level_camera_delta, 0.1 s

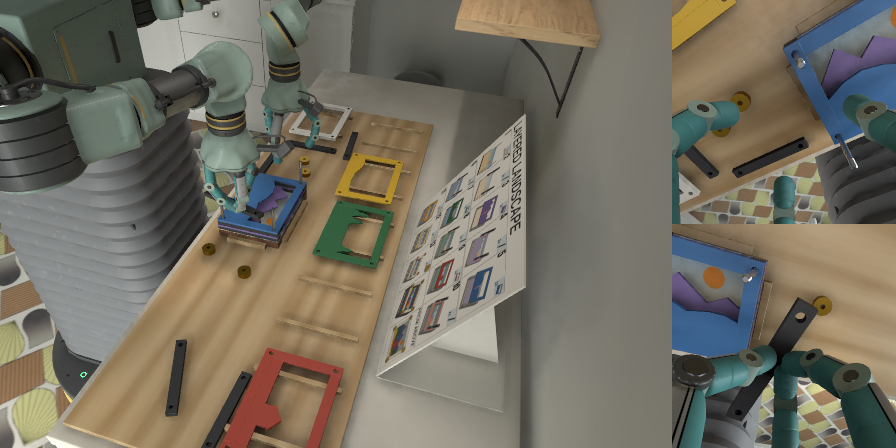R -157 543 667, -1 100 -1, -52 -1 -86, 3, tips 0 -15 145, 5 4 146, -5 4 145. L -84 559 888, 0 100 -1, -28 0 -96, 80, tips 0 55 147, 39 -22 147, -39 -22 147. Base. Camera 1499, 2 66 75, 100 -3 0

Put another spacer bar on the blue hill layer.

R518503528501472499522t500522487i471482473m528483475 L521522555500500500479t500491500i489506500m511506500 B500500500
